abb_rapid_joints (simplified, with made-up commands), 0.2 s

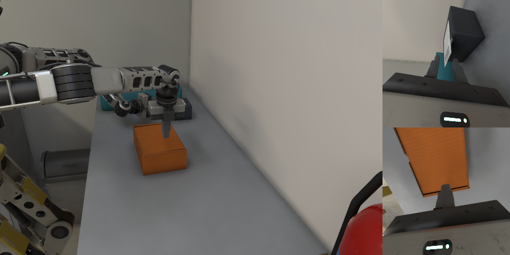R joints 98 5 -110 48 116 -77 -57, 575 -32 136, -1 14 -99, 100 9 0, 0. L joints 79 49 -121 87 -11 -73 35, 604 409 81, 85 52 -12, -14 0 -99, 30. Torso joints 389. Base. Camera 468 -862 562, 21 88 -43, 98 -21 3
T_ROB_R: MoveAbsJ [98.4,5.1,-110.3,47.9,116.3,-77.0,-56.8], v10, fine, tool0;
T_ROB_R: g_MoveTo 0.0;
T_ROB_L: MoveAbsJ [79.1,49.0,-121.3,87.2,-11.5,-73.4,35.1], v10, fine, tool0;
T_ROB_L: g_MoveTo 30.4;
Set_torso [388.6];
Set_base [0.0,0.0,0.0];

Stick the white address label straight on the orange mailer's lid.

T_ROB_L: MoveAbsJ [78.8,48.3,-120.8,84.2,-11.4,-71.0,35.4], v60, fine, tool0;
